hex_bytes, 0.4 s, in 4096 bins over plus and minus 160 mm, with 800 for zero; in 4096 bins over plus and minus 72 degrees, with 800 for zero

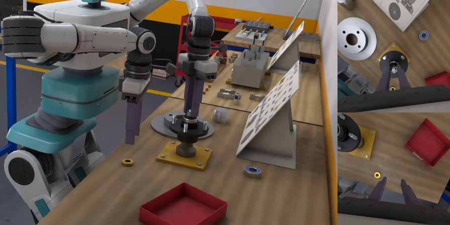R -48 488 1122, 0 100 0, -15 0 -99, 52. L 118 467 1304, 0 100 0, 60 0 -80, 23. Base. Camera 625, 4 35 94, 99 -10 0

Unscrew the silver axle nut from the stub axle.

80080080080080080097E8008008008007FF7B1B5C800800800
